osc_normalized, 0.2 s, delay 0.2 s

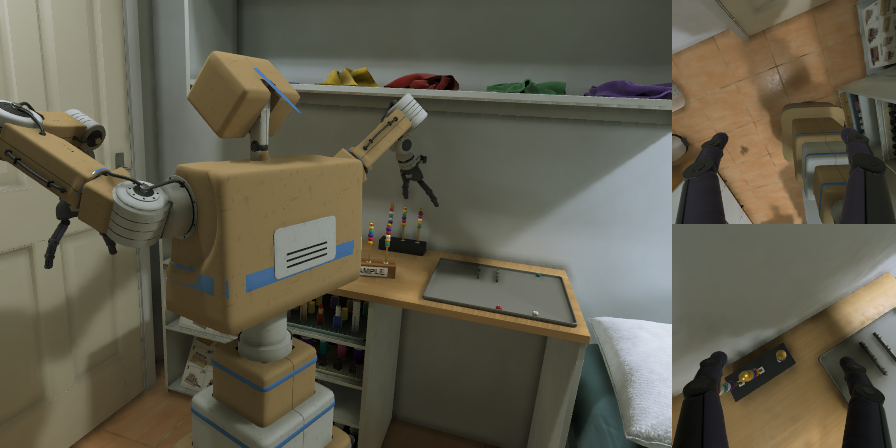R 39 -801 207, -15 -50 -85, -96 27 1, 126, tips 0 -75 146, 0 74 147. L 409 217 136, 0 0 -100, 0 -100 0, 126, tips 0 75 146, 0 -74 147. Base. Camera -703 688 521, 58 -77 -25, -79 -61 5

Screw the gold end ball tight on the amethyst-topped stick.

[-0.010, -0.044, -0.022, 0.368, -0.146, -0.098, -0.82, 0.000, 0.075, 0.000, 0.000, -0.072, 0.000, -0.002, 0.003, 0.000, 0.000, 0.000, 0.000, -1.00, 0.000, 0.000, 0.000, 0.000, 0.000, 0.000, 0.000, 0.000, 0.000]
